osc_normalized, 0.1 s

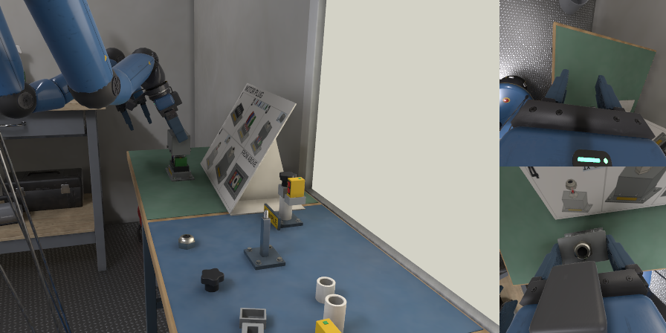R 558 116 129, 38 -15 -91, -39 -92 -1, 84. L 555 345 124, 42 12 -90, 85 -42 34, 52. Base. Camera -125 -941 410, 65 71 -29, 74 -67 3

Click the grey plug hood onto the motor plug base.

[0.005, 0.009, -0.014, 0.000, 0.000, 0.000, -0.57, 0.000, 0.000, 0.000, 0.000, 0.000, 0.000, -0.10, 0.000, 0.000, 0.000]
